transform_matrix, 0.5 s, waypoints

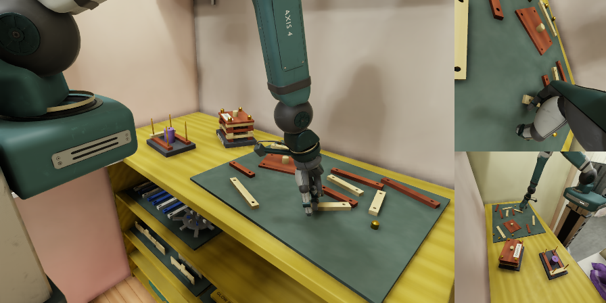R 425 -307 37, -31 -33 -89, 94 3 -34, 21, tips 15 21 124, 15 70 125, 6 44 75. Base. Camera -106 -461 424, 72 55 -42, 60 -80 -1
matrix: -0.138 0.941 -0.310 0.425 0.942 0.028 -0.334 -0.307 -0.306 -0.338 -0.890 0.037; gripper: 0.021; thumb: 0.015 0.021 0.124; index: 0.015 0.070 0.125; middle: 0.006 0.044 0.075
base: 0.000 0.000 0.000

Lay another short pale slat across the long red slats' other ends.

matrix: -0.190 0.941 -0.280 0.448 0.928 0.079 -0.363 -0.292 -0.320 -0.329 -0.889 0.049; gripper: 0.024; index: 0.015 0.077 0.126
